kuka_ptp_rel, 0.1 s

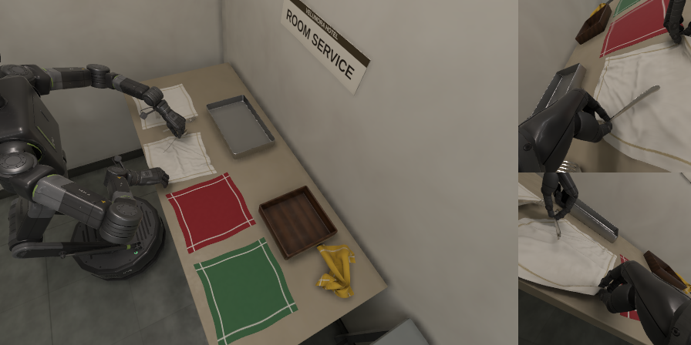R joints 77 50 -124 134 -5 -77 116, 370 -159 825, 25 8 -96, 97 -1 25, 0, tips 17 49 120, 23 59 126, 3 53 124, -13 51 122, -28 53 109. L joints 60 32 -70 91 62 -55 1, 516 58 846, 1 0 -100, -61 79 0, 0, tips 15 -39 124, 17 -53 125, 7 -45 64, -10 -42 58, -22 -41 52. Torso joints 307. Base. Camera 403 -901 1875, 31 47 -82, 89 -45 8

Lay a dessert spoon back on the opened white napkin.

L: PTP_REL {A1 -0.76, A2 -0.76, A3 -0.02, A4 1.72, A5 -5.09, A6 -1.52, A7 6.70}
L: GRIP(0.6)
